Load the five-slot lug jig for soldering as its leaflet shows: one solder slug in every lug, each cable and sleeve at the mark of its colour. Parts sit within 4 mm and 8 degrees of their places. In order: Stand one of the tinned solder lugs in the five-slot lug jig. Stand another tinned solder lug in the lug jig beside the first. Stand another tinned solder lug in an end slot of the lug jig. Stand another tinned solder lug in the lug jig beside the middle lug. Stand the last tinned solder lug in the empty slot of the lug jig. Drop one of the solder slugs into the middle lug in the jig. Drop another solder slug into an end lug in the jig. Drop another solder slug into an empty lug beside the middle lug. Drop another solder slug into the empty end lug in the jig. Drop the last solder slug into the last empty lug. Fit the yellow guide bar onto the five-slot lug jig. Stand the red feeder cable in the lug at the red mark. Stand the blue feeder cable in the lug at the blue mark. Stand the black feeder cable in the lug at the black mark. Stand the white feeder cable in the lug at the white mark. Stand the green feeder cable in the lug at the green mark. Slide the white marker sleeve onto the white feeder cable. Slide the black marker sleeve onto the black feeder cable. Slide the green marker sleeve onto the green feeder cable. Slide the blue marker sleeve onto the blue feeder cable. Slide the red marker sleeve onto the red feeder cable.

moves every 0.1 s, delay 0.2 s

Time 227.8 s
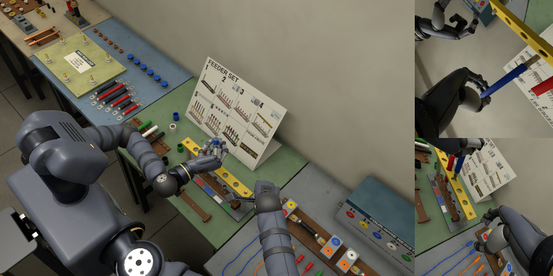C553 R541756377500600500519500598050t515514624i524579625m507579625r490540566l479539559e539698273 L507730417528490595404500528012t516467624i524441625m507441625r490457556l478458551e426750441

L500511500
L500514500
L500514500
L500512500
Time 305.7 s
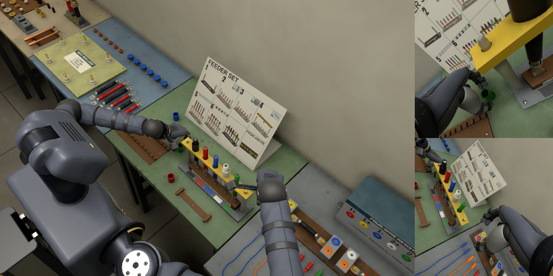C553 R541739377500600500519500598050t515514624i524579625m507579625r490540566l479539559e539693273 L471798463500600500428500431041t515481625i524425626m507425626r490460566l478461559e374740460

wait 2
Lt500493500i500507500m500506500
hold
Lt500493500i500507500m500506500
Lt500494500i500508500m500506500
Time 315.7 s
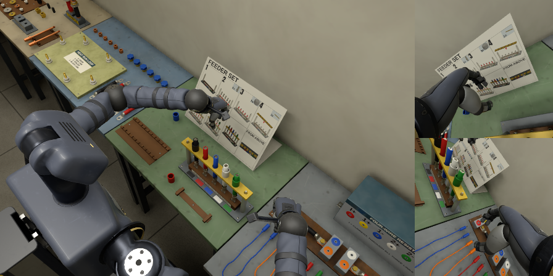C553 R555756362500600500519500598050t515514624i524579625m507579625r490540566l479539559e533699261 L506752465501600499452500412038t515480625i523426625m506427625r490460566l479461559e416723462

L468520547500479501500
L466522545501479501500
L464522543501479500500e477505504
L461524539500481500500e476504504
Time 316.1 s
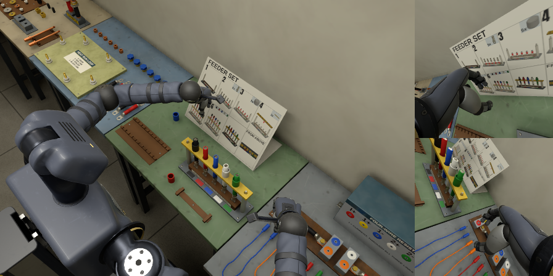C553 R555756362500600500519500598050t515514624i524579625m507579625r490540566l479539559e533699261 L494760483500600499478499403038t515480625i523426625m506427625r490460566l479461559e407727464

L459527536500482500500e475506503
L460529531501483500500
L463530526501485501500
L470530518500488501500
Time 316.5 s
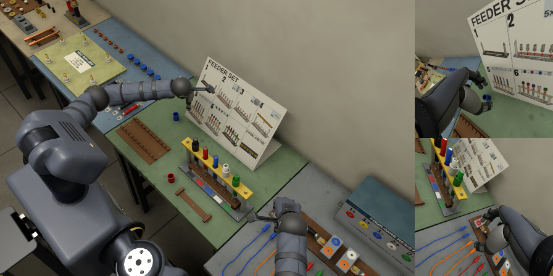C553 R555756362500600500519500598050t515514624i524579625m507579625r490540566l479539559e533699261 L477771500500600499506499400038t515480625i523426625m506427625r490460566l479461559e396729465

L479530511500491500500
L489526505500494500500
L495521501
L499513499
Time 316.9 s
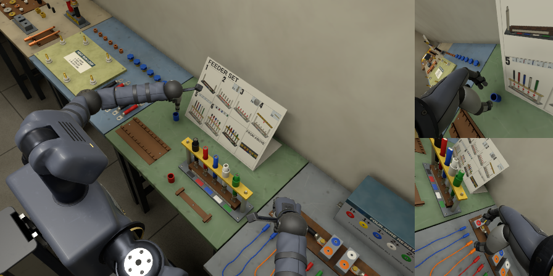C553 R555756362500600500519500598050t515514624i524579625m507579625r490540566l479539559e533699261 L465784507500600500523500403038t515480625i523426625m506427625r490460566l479461560e391734464

L500506500
hold
hold
hold
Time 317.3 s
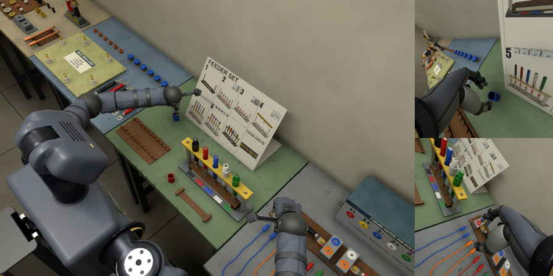C553 R555756362500600500519500598050t515514624i524579625m507579625r490540566l479539559e533699261 L464789507500600500524500403038t515480625i523426625m506427625r490460566l479461560e392735463

L500504499t500502500i500499500m500498500
L500510499
L500514499t500501500
L500515500
L500514500
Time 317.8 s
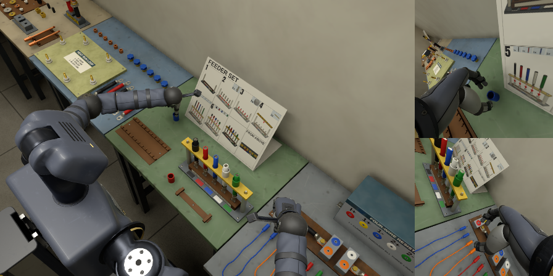C553 R555756362500600500519500598050t515514624i524579625m507579625r490540566l479539559e533699261 L464792507500600500524500403041t515481625i523426625m506425625r490460566l479461560e392737462

L500511500
L500508500
L499506500e499499500
hold
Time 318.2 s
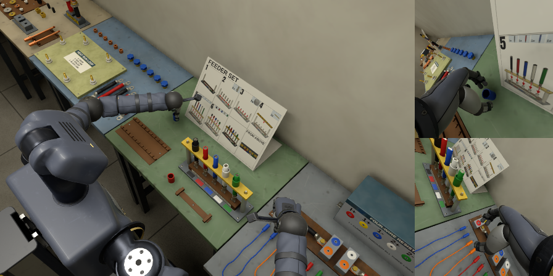C553 R555756362500600500519500598050t515514624i524579625m507579625r490540566l479539559e533699261 L465797507500600500524500403041t515481625i523425625m506425625r490460566l479461560e393739461

L500501500
hold
hold
Lt500495500i500503500m500504500
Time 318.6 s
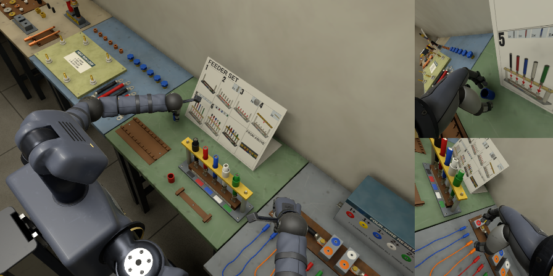C553 R555756362500600500519500598050t515514624i524579625m507579625r490540566l479539559e533699261 L464798507500600500524500403041t515481625i523425625m506425625r490460566l479461559e393738462

Lt500494500i500504500m500505500
Lt500494500m500505500
Lt500495500i500504500m500505500
Lt500495500i500504500m500505500
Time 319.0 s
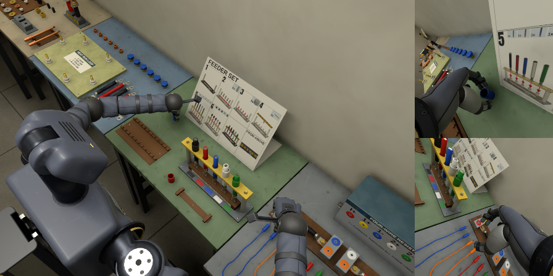C553 R555756362500600500519500598050t515514624i524579625m507579625r490540566l479539559e533699261 L464798507500600500524500403031t515476625i523429625m506430625r490460566l479461559e393738462

Lt500495500i500504500m500505500
Lt500495500i500504500m500505500
Lt500500499i500504501m501500500
Lt500498499i500499500m500501499
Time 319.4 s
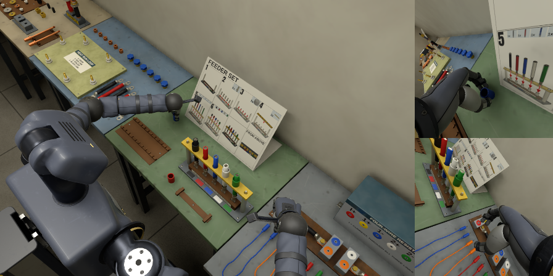C553 R555756362500600500519500598050t515514624i524579625m507579625r490540566l479539559e533699261 L464798507500600500524500403023t515472625i523433625m506434626r490460566l479461560e393738462

Lt501492497i500501499m500503498r500500499l500500499
Lt501486497i500503498m499506498r500500497l501500497
Lt501486497i499506499m500507498
R499500501 L500498500i499506499r500500497l501499497
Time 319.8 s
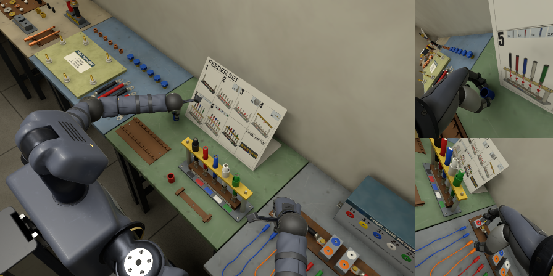C553 R555756362500600500519500598050t515514624i524579625m507579625r490540566l479539559e533699261 L464798507500600500524500403021t516469624i524433625m506434625r490460564l479461558e393738462

R495500505 L500491500r500500497l501499497
R490500511 L500482500
R484500517 L502472496500503499500t500490498i499505499r500500497l500500498
R479500522e510495517 L505464491500507499500t500491498m500506498r500499497l500500498e495494504
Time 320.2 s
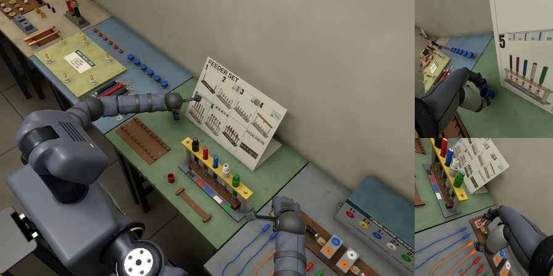C553 R553756364500600500519500598050t515514624i524579625m507579625r490540566l479539559e534699263 L465795507500600500524500403020t516469624i524434625m506435625r490460561l479460555e392737462

R478499522e511494518 L511460479500512500500l500500498e494486507
R480499520 L516459469500517501500t500489497r500499498l500499498e497483508
R484500515 L520460461500520500500t500488496r500499498e500484507
R489500511 L522462457500521500500t500486496i499506498m499507497e504489504
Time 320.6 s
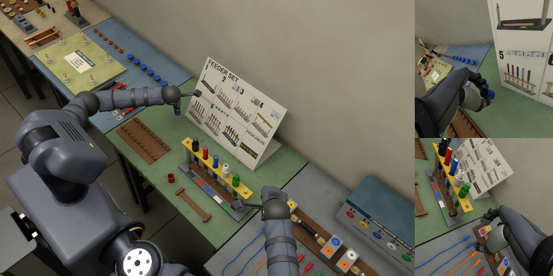C553 R544756374500600500519500598050t515514624i524579625m507579625r490540566l479539559e538697270 L469778499500600500507500400021t515470625i523434625m506435625r490459558l479460552e390732465

R494500506 L523464456500523500500r500499499l500499499e508491503
L524465455499524500500m500508497r499499499e511491503
L523467454499525500500e514490502
L524468453500525500500e517490501
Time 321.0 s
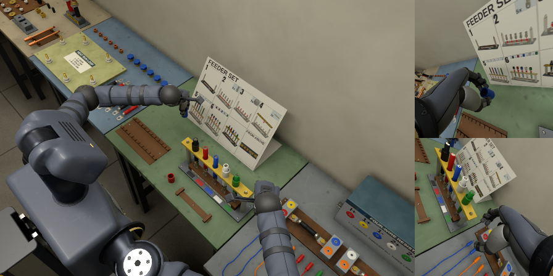C553 R541756377500600500519500598050t515514624i524579625m507579625r490540566l479539559e539697273 L479762480500600500473500404020t515470624i523434625m506435625r490458557l478459551e392727467

L525469453500526500500t500488497i500505499m500506498r500499499e519490501
L525470453499526500500t500490497i500504499m500505498e522490500
L525471453499525500500e526490498
L525473452500524500500t500489497m500506498e529489496
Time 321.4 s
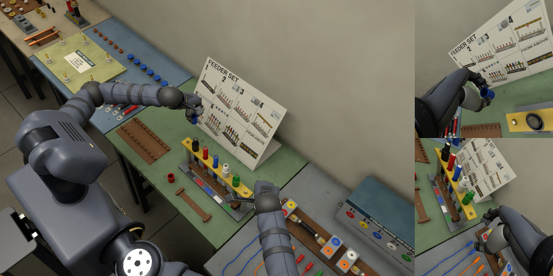C553 R541756377500600500519500598050t515514624i524579625m507579625r490540566l479539559e539697273 L491747457500600500435500424020t515470624i524434625m506435625r490457556l478459551e401723467

L525475450500523500500
L526477450499523500500i499505499
L525482452499520500500
L523489456500517500500
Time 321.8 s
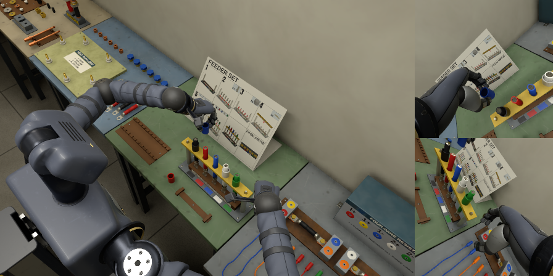C553 R541756377500600500519500598050t515514624i524579625m507579625r490540566l479539559e539697273 L501738438500600500415500447020t515470624i524434625m506435625r490457556l478459551e415719464

L517502466500514500500
L512512477499510500500
L506517489499505499500t500491498i499504499
L501516497500502499500
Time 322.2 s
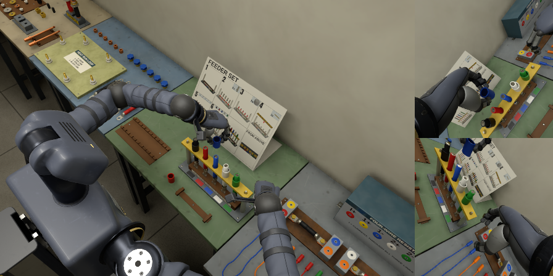C553 R541756376500600500519500598050t515514624i524579625m507579625r490540566l479539559e539697273 L509738422499600500406499467020t515470624i524434625m506435625r490457556l478459551e425719459

L499510500m500505498
Lt500490497
hold
hold
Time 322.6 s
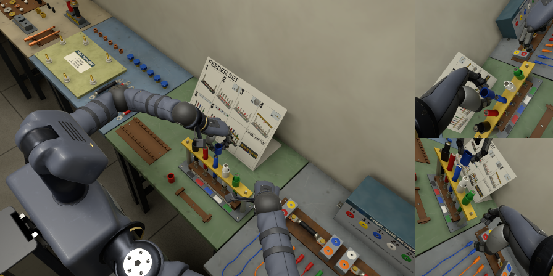C553 R541756377500600500519500598050t515514624i524579625m507579625r490540566l479539559e539697273 L509742422500600500405500468021t515470624i524434625m506435625r490457556l478459551e424721459

L497500497499500500500
L495501493498500500500
L495502493
L496503495
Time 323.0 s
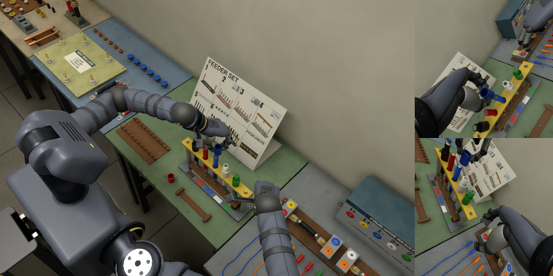C553 R541756377500600500519500598050t515514624i524579625m507579625r490540566l479539559e539697273 L508742421500600499405500468021t515470624i524434625m506435625r490457556l478459551e424722459

L498505497
L500506499e498500501
L500506500
L500505501
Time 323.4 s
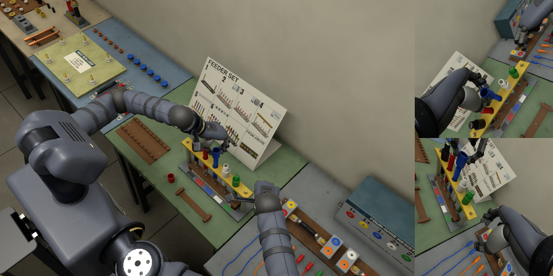C553 R541756377500600500519500598050t515514624i524579625m507579625r490540566l479539559e539697273 L507744419500600498405499468021t515470624i524434625m506435625r490457556l478459551e423723459

L500504500
L500502500
hold
L499501500
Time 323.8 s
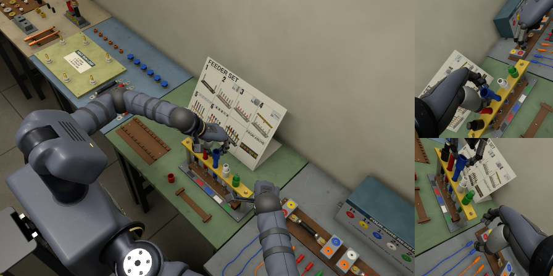C553 R541756376500600500519500598050t515514624i524579625m507579625r490540566l479539559e539697273 L507746419500600498405499468021t515470624i524434625m506435625r490457556l478459551e423723459

hold
hold
L500503500
L500508500
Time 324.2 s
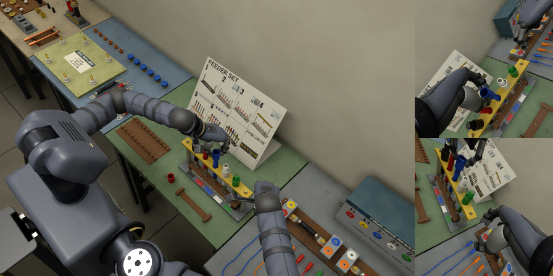C553 R541756377500600500519500598050t515514624i524579625m507579625r490540566l479539559e539697273 L507746419500600498405499468021t515470624i524434625m506435625r490457556l478459551e423724459

L499514500
L499517500
L499519500
L499519499
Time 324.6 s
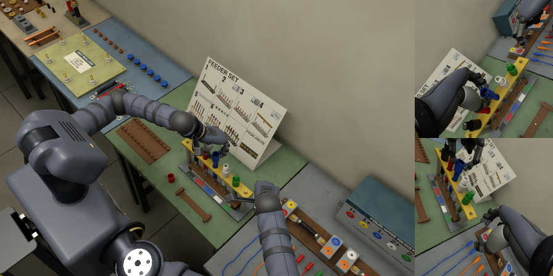C553 R541756377500600500519500598050t515514624i524579625m507579625r490540566l479539559e539697273 L507751419500600498405499468021t515470624i524434625m506435625r490457556l478459551e421727459

L500516499
L500512499
L500508500
L499505500
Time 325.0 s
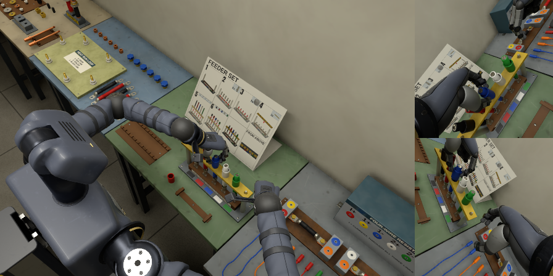C553 R541756377500600500519500598050t515514624i524579625m507579625r490540566l479539559e539697273 L507758419500600498405499468021t515470624i524434625m506435625r490457556l478459551e420730458

hold
L500500500
hold
hold
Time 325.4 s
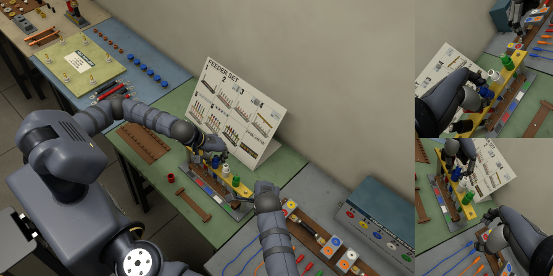C553 R541756377500600500519500598050t515514624i524579625m507579625r490540566l479539559e539697273 L507760419500600498405499468021t515470624i524434625m506435625r490457556l478459551e419731458

Lt500493498m500504499
Lt500498500i500501500m500501500
Lt500501500i500499500m500499500
Lt500502500i500498500m500498500
Lt500503500i500496500m500496500
Lt500504500i500495500m500496500
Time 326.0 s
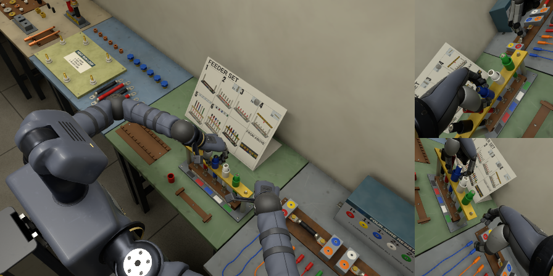C553 R541756377500600500519500598050t515514624i524579625m507579625r490540566l479539559e539697273 L507760419500600498405499468023t515472625i524433625m506434625r490457556l478459551e419731458

Lt500507500i500495500m500494500r500502504l500500503
Lm500496500r500501504l500501503
Lr500502507l501502506
Ll500501503
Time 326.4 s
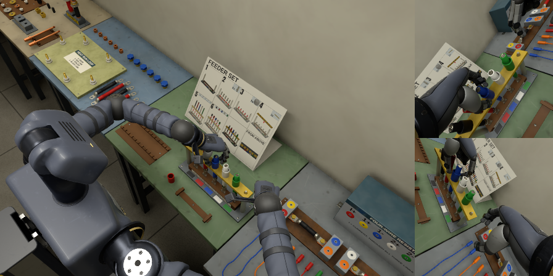C553 R541756377500600500519500598050t515514624i524579625m507579625r490540566l479539559e539697273 L507760419500600498405499468036t515478625i524427625m507427625r490459559l478459553e419731458

L500499500r500500504
L500494500r500500502l500500502
L500487500r500500502
L500481500
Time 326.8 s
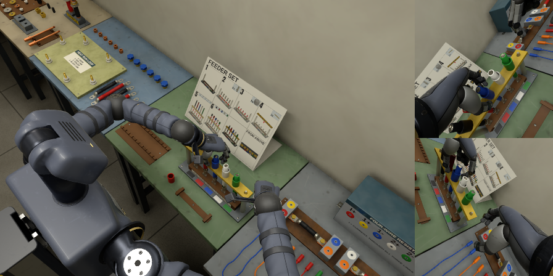C553 R541756377500600500519500598050t515514624i524579625m507579625r490540566l479539559e539697273 L507759419500600498405499468038t515479625i524427625m507427625r490459564l478460556e420731458

L499476500r500500502l501500501
L498471500500501500500r500500501l501500501e505482505
L494469501500503500500
L479473504500507500500l500501501
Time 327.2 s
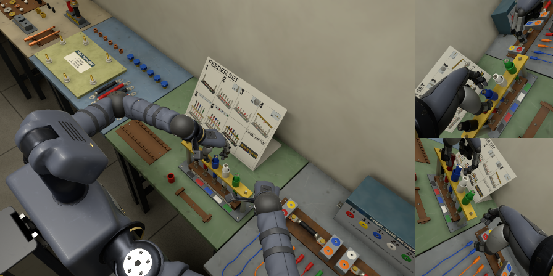C553 R541756377500600500519500598050t515514624i524579625m507579625r490540566l479539559e539697273 L507751419500600498405500468038t515480625i524427625m507427625r490460566l479460558e422725459

L461482507500511500500
L448500510500514500500
L444517511500516500500
L447531510500518500500
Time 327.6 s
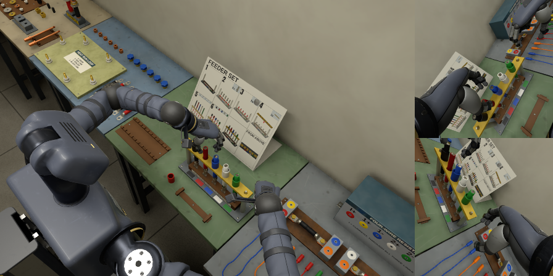C553 R541756376500600500519500598050t515514624i524579625m507579625r490540566l479539559e539697273 L495741421500600499402500480038t515480625i524427625m507427625r490460566l479461559e409723465

L453539508500518500500
L460547506500517501500
L467552505500516501500
L477553504500514500500
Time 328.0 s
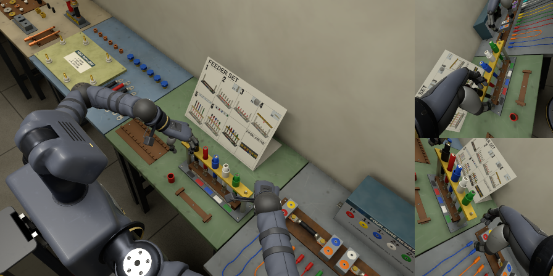C553 R541756377500600500519500598050t515514624i524579625m507579625r490540566l479539559e539697273 L472758425500600499400500509038t515480625i524427625m507427625r490460566l478461559e379728466

L485552503501511500500
L492546501501508500500
L497538501500505500500e495507495
L499527501
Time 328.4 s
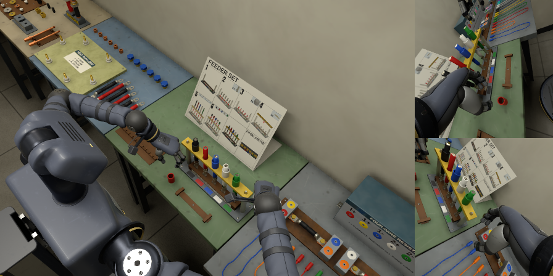C553 R541756377500600500519500598050t515514624i524579625m507579625r490540566l479539559e539697273 L464780426500600500403500526038t515480625i524427625m507427625r490460566l478461559e367732462

L500519500500501500500
L500510499
hold
hold
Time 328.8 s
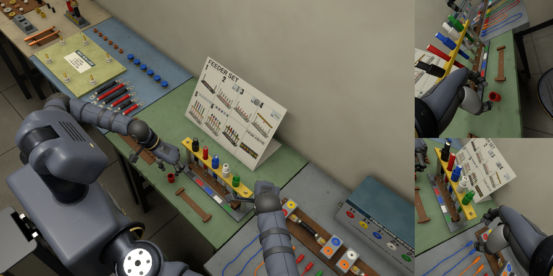C553 R541756377500600500519500598050t515514624i524579625m507579625r490540566l479539559e539697273 L464789426500600500404500528038t515480625i524427625m507427625r490460566l478461559e366734461

hold
L500504500t500502500i500499500m500498500
L500510500
L499514499i500499500
L500514500
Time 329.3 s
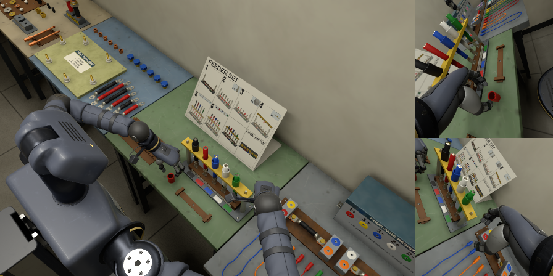C553 R541756377500600500519500598050t515514624i524579625m507579625r490540566l479539559e539697273 L464790426500600500404500528039t515480625i524426625m507426625r490460566l478461559e366735461

L500513500
L500512500
L500509500
L500506500
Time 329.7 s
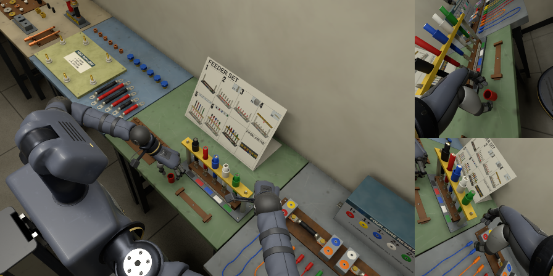C553 R541756377500600500519500598050t515514624i524579625m507579625r490540566l479539559e539697273 L464796426500600500404500528041t515481625i524426625m507425625r490460566l478461559e366737460

hold
L499501500
hold
L500500500
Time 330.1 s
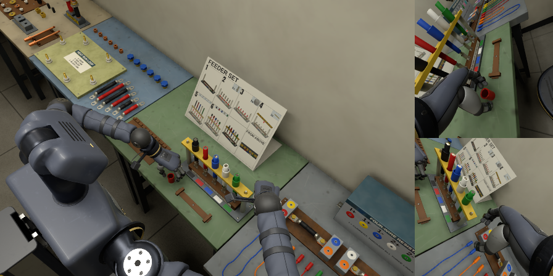C553 R541756377500600500519500598050t515514624i524579625m507579625r490540566l479539559e539697273 L464798426500600500404500528041t515481625i524426625m507425625r490460566l478461559e366738459

Lt500495500i500504500m500504500
Lt500494500i500505500m500505500
Li500505500m500505500
Lt500495500i500505500m500505500
Lt500496500i500505500m500505500
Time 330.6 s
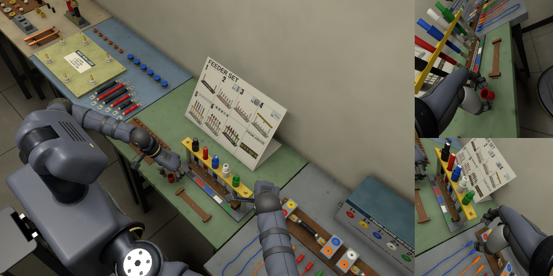C553 R541756377500600500519500598050t515514624i524579625m507579625r490540566l479539559e539697273 L464798426500600500404500528031t515476625i524430625m507429625r490460566l478461559e366738459

Lt500496500i500505500m500505500
Lt500495500i500505500m500505500
Lt500500499i500505500m500506500
Lt500497499i500502499m500502499
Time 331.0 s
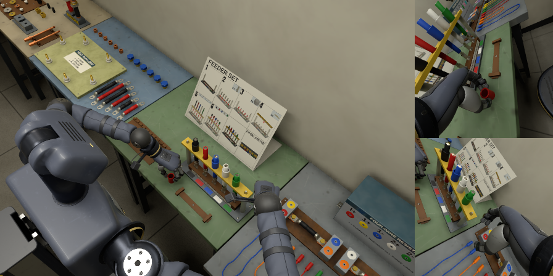C553 R541756377500600500519500598050t515514624i524579625m507579625r490540566l479539559e539697273 L464798426500600500404500528023t515473625i524435626m507434626r490460566l478461559e366738459

Lt501490497i499503498m500503498r500500498l500499499
Lt501483496i499504498m499504497r500500497l501500497
Li499505499m499505498l501499497
R500499500 L500498500i499507498m500506497r500500497
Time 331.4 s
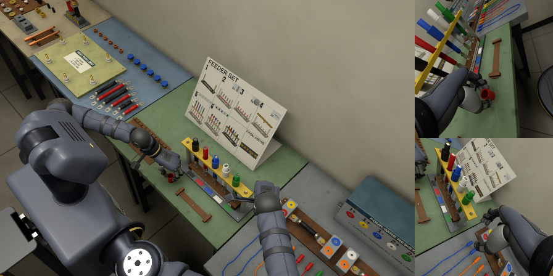C553 R541756377500600500519500598050t515514624i524579625m507579625r490540566l479539559e539697273 L464798426500600500404500528021t515471624i524436625m506436625r490460564l479461558e366738459

R500493500 L500491500r500500497l501499498
R500485500 L500482500500499500500l500500498
R500478500 L500471500500498500500r500500497l500500498
R500475500 L501461500500496500500
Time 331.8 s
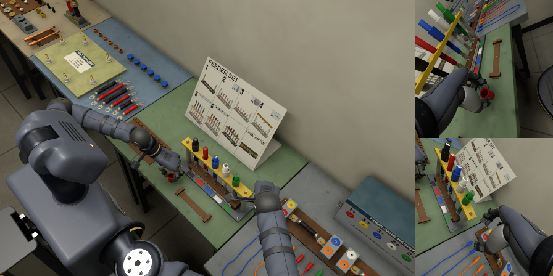C553 R541754377500600500519500598050t515514624i524579625m507579625r490540566l479539559e539696273 L464796426500600500404500528020t515471624i524436625m507436625r490460561l479460556e366737460

R500479500 L505452501500493500500t502487496r500499497l500499498
R500484500 L510445502500490500500
R500492500 L515442502500488500500
L520443502500487500500m499506498r500499498l500499498e534486511
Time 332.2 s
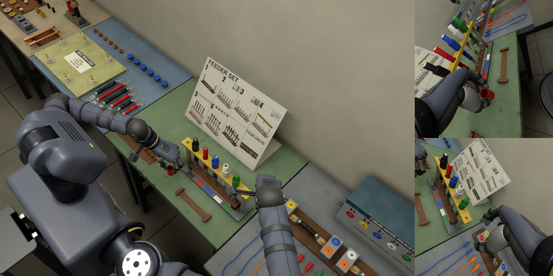C553 R541745377500600500519500598050t515514624i524579625m507579625r490540566l479539559e539694272 L465778426500600500402500520020t515471624i524436625m507436625r490459558l479460553e369732463

L526445503500485500500
L531447504500484500500
L536450505500484501500r499499499
L540454506500484501500
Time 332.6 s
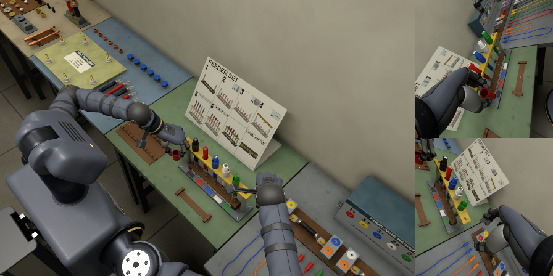C553 R541744377500600500519500598050t515514624i524579625m507579625r490540566l479539559e539694273 L475753428500600500400500499020t515471624i524436625m506436625r490458556l478458551e386726467

L543463506500485500500
L543474506500487500500
L533496504500490500500
L521515503501493499500
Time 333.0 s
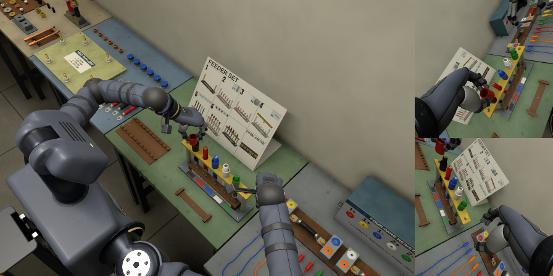C553 R541744377500600500519500598050t515514624i524579625m507579625r490540566l479539559e539694273 L492735430500600499403499476020t515471624i524436625m506436625r490457556l478458551e409719466

L509522502501496499500
L501518501
L499510500
hold
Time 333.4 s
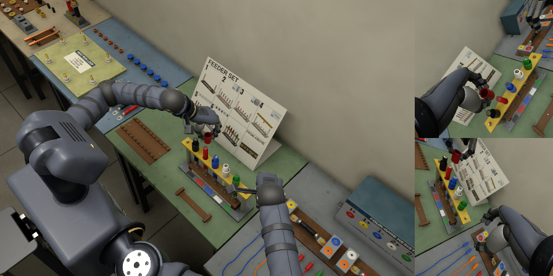C553 R541744377500600500519500598050t515514624i524579625m507579625r490540566l479539559e539694273 L500741431500600500405500468020t515471624i524436625m506436625r490457556l478458551e413722464

hold
L500500500
L499500500
L497500497498500499500
